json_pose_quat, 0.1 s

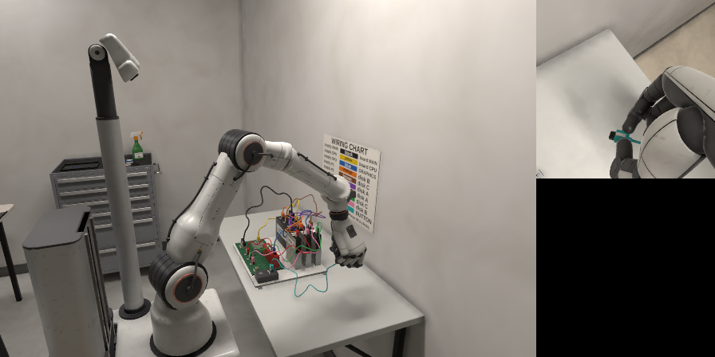R 655 171 162, -6 44 -90, 33 -84 -43, 1, tips 24 50 154, 26 81 157, 9 64 89, -15 61 80, -31 59 73. Base. Camera 17 -750 814, 34 89 -29, 93 -36 -1
{"arm": {"position": [0.655, 0.171, 0.162], "rotation": [0.228, -0.959, -0.168, -0.010], "gripper": 0.001, "thumb": [0.024, 0.050, 0.154], "index": [0.026, 0.081, 0.157], "middle": [0.009, 0.064, 0.089], "ring": [-0.015, 0.061, 0.080], "little": [-0.031, 0.059, 0.073]}, "base": [0.000, 0.000, 0.000]}

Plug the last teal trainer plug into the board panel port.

{"arm": {"position": [0.647, 0.182, 0.176], "rotation": [0.250, -0.930, -0.267, -0.015], "gripper": 0.000, "thumb": [0.026, 0.067, 0.147], "index": [0.029, 0.064, 0.147], "middle": [0.009, 0.063, 0.090], "ring": [-0.015, 0.062, 0.079], "little": [-0.030, 0.059, 0.073]}}
